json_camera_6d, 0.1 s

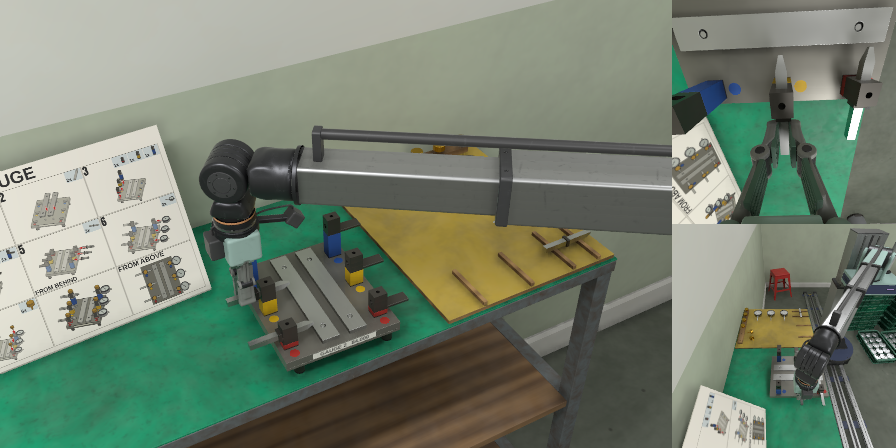R -145 107 1239, 3 80 60, 43 53 -73, 9. Base. Camera 926, -3 -80 -60
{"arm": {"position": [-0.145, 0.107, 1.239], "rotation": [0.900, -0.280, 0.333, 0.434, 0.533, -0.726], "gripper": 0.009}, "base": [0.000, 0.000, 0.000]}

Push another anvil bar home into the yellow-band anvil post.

{"arm": {"position": [-0.140, 0.106, 1.241], "rotation": [0.901, -0.282, 0.331, 0.434, 0.533, -0.726], "gripper": 0.000}, "base": [0.000, 0.000, 0.000]}
